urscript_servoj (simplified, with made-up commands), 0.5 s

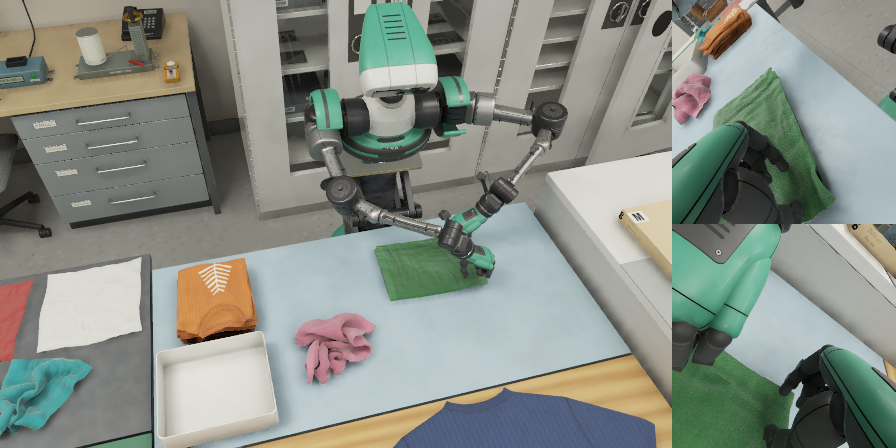R joints 88 0 -70 55 90 -68 -42, 575 148 837, 0 1 -100, 1 100 1, 20, tips 15 22 124, 15 71 125, 7 43 74, -10 40 66, -22 39 60. L joints 107 68 -102 118 113 -53 -46, 435 146 831, 0 0 -100, -7 100 0, 20, tips 15 -23 124, 15 -71 125, 6 -43 74, -10 -40 66, -21 -39 60. Torso joints 163. Base. Camera 1510 -416 2077, -69 12 -71, 17 98 -1
right: servoj([1.5351, -0.0008, -1.2146, 0.9548, 1.5722, -1.1889, -0.7371])
right: rq_move(203)
right: set_thumb([0.015, 0.022, 0.124])
right: set_index([0.015, 0.071, 0.125])
right: set_middle([0.007, 0.043, 0.074])
right: set_ring([-0.010, 0.040, 0.066])
right: set_little([-0.022, 0.039, 0.060])
left: servoj([1.8718, 1.1875, -1.7827, 2.0635, 1.9760, -0.9324, -0.8037])
left: rq_move(203)
left: set_thumb([0.015, -0.023, 0.124])
left: set_index([0.015, -0.071, 0.125])
left: set_middle([0.006, -0.043, 0.074])
left: set_ring([-0.010, -0.040, 0.066])
left: set_little([-0.021, -0.039, 0.060])
set_torso([0.163])
set_base([0.000, 0.000, 0.0000])

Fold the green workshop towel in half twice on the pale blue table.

right: servoj([1.5226, -0.0032, -1.2174, 0.9487, 1.5667, -1.1794, -0.7455])
right: set_thumb([0.015, 0.023, 0.124])
right: set_middle([0.006, 0.043, 0.074])
right: set_little([-0.021, 0.039, 0.060])
left: servoj([1.8591, 1.2012, -1.7862, 2.0625, 1.9740, -0.9287, -0.8238])
left: rq_move(202)
left: set_index([0.015, -0.070, 0.125])
left: set_middle([0.006, -0.043, 0.073])
left: set_little([-0.021, -0.039, 0.059])
set_base([0.000, 0.000, -0.0001])
